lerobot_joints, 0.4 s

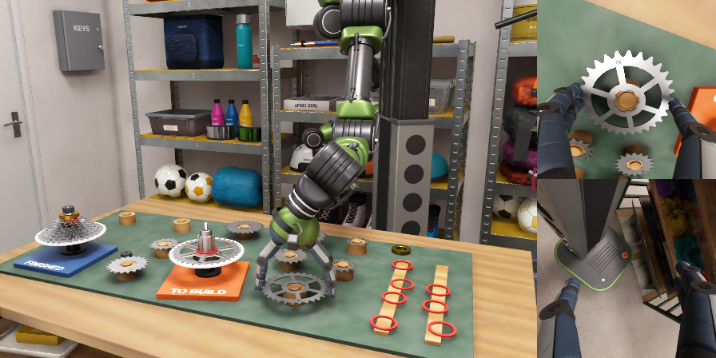R joints 2 -48 121 0 -99 -62, 91 -142 844, -4 56 -82, 63 65 42, 126, tips 0 -75 146, 12 74 147, -12 74 147. L joints 71 28 70 40 -93 98, 329 728 941, -1 0 -100, 97 -25 -1, 118, tips 0 68 146, 12 -67 147, -12 -67 147. Torso joints 728. Base. Camera 427 1541 1352, -6 -97 -24, -100 7 -2
{"right_j1.pos": 2.3, "right_j2.pos": -47.8, "right_j3.pos": 121.4, "right_j4.pos": -0.3, "right_j5.pos": -99.5, "right_j6.pos": -62.0, "right_grip.pos": 100, "right_thumb_x.pos": 0.0, "right_thumb_y.pos": -74.9, "right_thumb_z.pos": 145.6, "right_index_x.pos": 11.5, "right_index_y.pos": 73.7, "right_index_z.pos": 146.7, "right_middle_x.pos": -11.5, "right_middle_y.pos": 73.7, "right_middle_z.pos": 146.7, "left_j1.pos": 70.9, "left_j2.pos": 28.0, "left_j3.pos": 69.8, "left_j4.pos": 39.5, "left_j5.pos": -93.1, "left_j6.pos": 98.4, "left_grip.pos": 93, "left_thumb_x.pos": 0.0, "left_thumb_y.pos": 67.7, "left_thumb_z.pos": 146.0, "left_index_x.pos": 11.5, "left_index_y.pos": -66.9, "left_index_z.pos": 146.6, "left_middle_x.pos": -11.5, "left_middle_y.pos": -67.2, "left_middle_z.pos": 146.8, "t1.pos": 727.6, "forward.pos": 0.0, "left.pos": 0.0, "turn_left.pos": 0.0}

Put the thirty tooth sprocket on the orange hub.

{"right_j1.pos": 2.5, "right_j2.pos": -47.8, "right_j3.pos": 121.4, "right_j4.pos": -0.3, "right_j5.pos": -99.5, "right_j6.pos": -62.2, "right_grip.pos": 100, "right_thumb_x.pos": 0.0, "right_thumb_y.pos": -74.8, "right_thumb_z.pos": 145.6, "right_index_x.pos": 11.5, "right_index_y.pos": 73.6, "right_index_z.pos": 146.8, "right_middle_x.pos": -11.5, "right_middle_y.pos": 73.6, "right_middle_z.pos": 146.8, "left_j1.pos": 70.7, "left_j2.pos": 28.8, "left_j3.pos": 72.8, "left_j4.pos": 39.7, "left_j5.pos": -96.1, "left_j6.pos": 100.8, "left_grip.pos": 81, "left_thumb_x.pos": 0.0, "left_thumb_y.pos": 60.3, "left_thumb_z.pos": 148.1, "left_index_x.pos": 11.5, "left_index_y.pos": -61.0, "left_index_z.pos": 148.2, "left_middle_x.pos": -11.5, "left_middle_y.pos": -62.7, "left_middle_z.pos": 148.0, "t1.pos": 727.7, "forward.pos": -0.1, "left.pos": 0.1, "turn_left.pos": 0.0}
